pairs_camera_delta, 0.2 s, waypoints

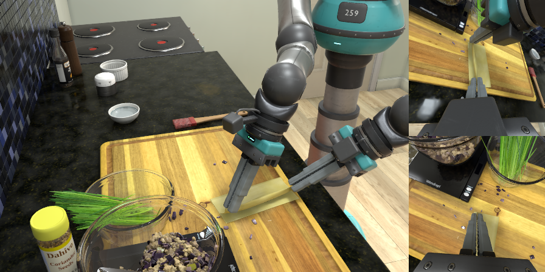R 50 121 681, -34 89 29, -52 -43 73, 2. L 175 89 721, -71 54 46, -36 -83 42, 2. Camera 517, -2 -85 -53

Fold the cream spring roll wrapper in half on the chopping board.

R: position x=+3 y=+13 z=+2 rotation rx=-0.3 ry=-0.3 rz=+0.1 grip=+3 | L: position x=+1 y=+12 z=+3 rotation rx=+0.2 ry=-0.2 rz=+0.3 grip=+3
